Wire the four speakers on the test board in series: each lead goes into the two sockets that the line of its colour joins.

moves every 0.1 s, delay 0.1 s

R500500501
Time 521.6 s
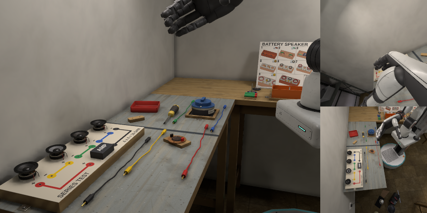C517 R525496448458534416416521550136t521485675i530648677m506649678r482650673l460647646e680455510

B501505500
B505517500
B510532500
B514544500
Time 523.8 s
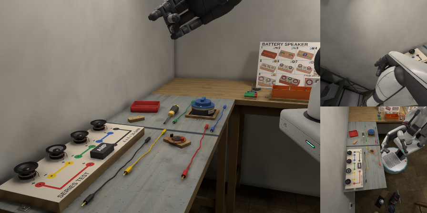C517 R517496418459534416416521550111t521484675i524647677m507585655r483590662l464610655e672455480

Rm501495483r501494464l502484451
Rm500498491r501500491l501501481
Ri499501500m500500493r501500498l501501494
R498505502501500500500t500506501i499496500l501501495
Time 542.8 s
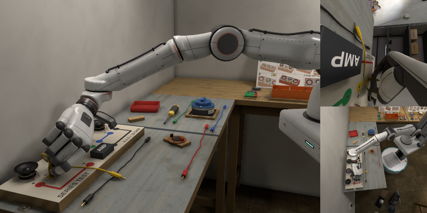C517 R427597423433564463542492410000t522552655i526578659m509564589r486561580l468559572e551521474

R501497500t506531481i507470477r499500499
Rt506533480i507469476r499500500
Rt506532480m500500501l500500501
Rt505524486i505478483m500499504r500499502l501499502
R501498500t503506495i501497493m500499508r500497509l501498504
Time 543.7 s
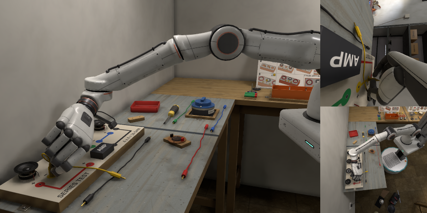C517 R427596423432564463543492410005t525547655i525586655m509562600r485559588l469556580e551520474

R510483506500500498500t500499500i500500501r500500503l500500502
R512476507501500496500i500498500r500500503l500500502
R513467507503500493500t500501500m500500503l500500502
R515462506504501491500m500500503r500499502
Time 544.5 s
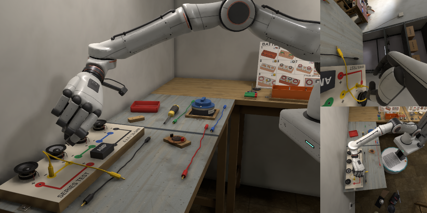C517 R440577428446578469539490408012t525543655i525591657m509561605r486558593l470555584e557500474

R530512496506501483500
R525517496506502484500
R519524497506502485500
R513526498506502488500
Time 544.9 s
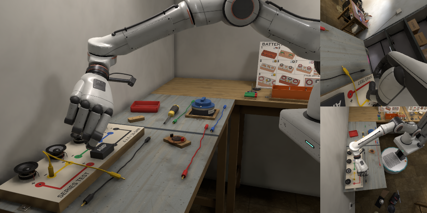C517 R453583427466591478533490406011t525543655i525591657m509561605r486557594l470555584e559497472

R509523498505501491500
R505515499504501494500
R503507500502501496500
hold
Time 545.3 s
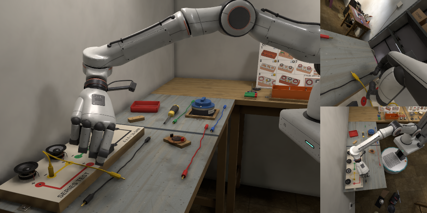C517 R458593426479597486530493405011t525543655i525591657m509561605r486557594l470555584e556504469

hold
hold
R503501501500502498500
R505503502501505496500
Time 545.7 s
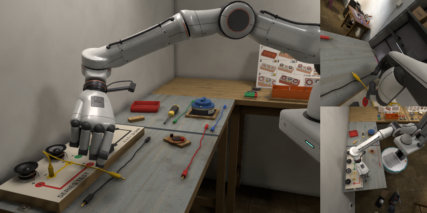C517 R458594426481597487529493405011t525543655i525591657m509561605r486557594l470555584e555505469

R507505503501507493500
R508506503501510491500
R509508504501512489500
R510508504501513488500
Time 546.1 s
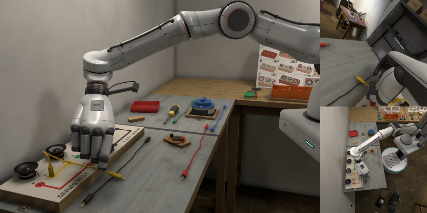C517 R461597428491599490516492402011t525543655i525591657m509561605r486557594l470555584e555505469

R511509505501512489500
R509510504501511490500
R506510503501508493500
R505511503501505495500
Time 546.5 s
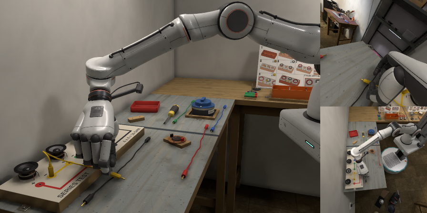C517 R466601429507599492497492400011t525543655i525591657m509561605r486557594l470555584e555505470

R504510502
R502510501500501499500
R501506500
hold
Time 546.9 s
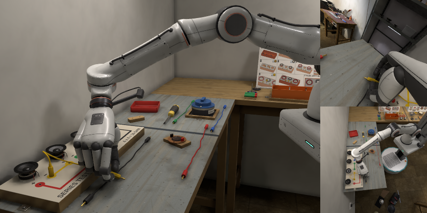C517 R467607430510599493493493400011t525543655i525591657m509561605r486557594l470555584e554508470

hold
hold
Rt500502500i501497500
Rt500505500i501495500
hold
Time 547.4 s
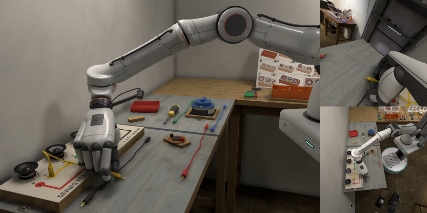C517 R467607430510599493493493400010t525544655i525589657m509561605r486557594l470555584e554508470

Ri500495500
Rt500502500i500495500
Rt499502500i500495500
Rt500503500i501495500
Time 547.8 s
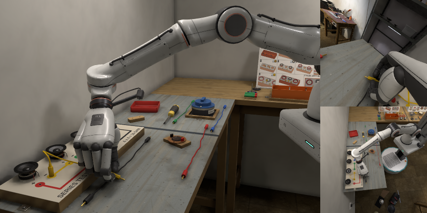C517 R467606430510599493493493400003t525549655i526583657m509562605r486557594l470555584e554508470

Rt500504500i501495500
Rt500504500i500494500
Rt500500499i500499499
Rt500502498i500497498m500500498r500501498l500501498
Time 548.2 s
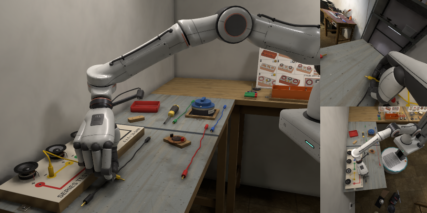C517 R467606430510599493493493400000t524551656i526579658m509562605r486557594l470555584e554508470

Ri501497497m500500495r500500496l501501496
Rt501504498i501496498r500500496
R501495500m500500495r500500496l501501496
R501491500m500500496r500500496l501501497
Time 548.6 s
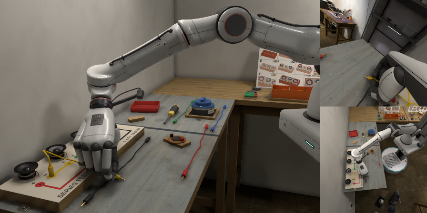C517 R467606430510599493493493400000t524551654i527579656m509562601r486557590l470556581e554508470

R501489501m500500496r500501496l501501497
R501490501m500500496r500501496l500501497
R501491501m500500496r500501496l500501497
R501491500
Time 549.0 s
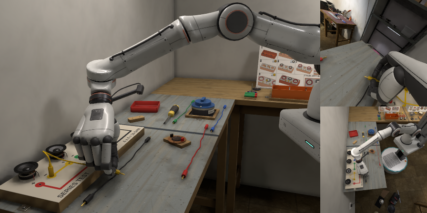C517 R467602430510599493493493400000t525551654i527579656m509562595r486558585l470558576e555506470

R501494500m500501497r500501497l500501498
R501497500
Rr499502498
hold
R501498501t500505498i500496498
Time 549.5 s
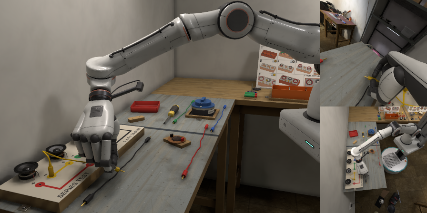C517 R467601430510599493493493400000t525551654i527579656m509563592r486559582l469559574e555505470

R500495502498500503500t501507497i501493497
R499491503496501505500t501509496i501492496m500501499r500501499l500500499
R498486504495501508500t501506497i501494497m500501498r500501498
R496482504494501511500t501504498i501496498
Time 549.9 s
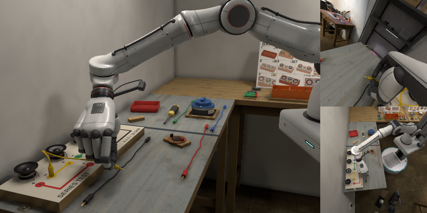C517 R466598430505599489493489401000t524552654i526578657m509563591r486560581l469559573e556502471

R496479504493502514500t501504499
R495479505493503516500
R494479505495503517500i500496498
R492481505497503516500
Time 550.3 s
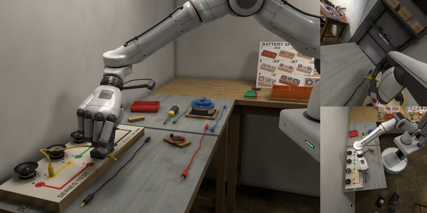C517 R462589432483596479493478403000t525552655i527578657m509564590r486560580l469559573e562490475

R490483506499503517500
R489485506501503517500
R487487505502503516500t501505498i501495498
R485489506503504516500t500506497
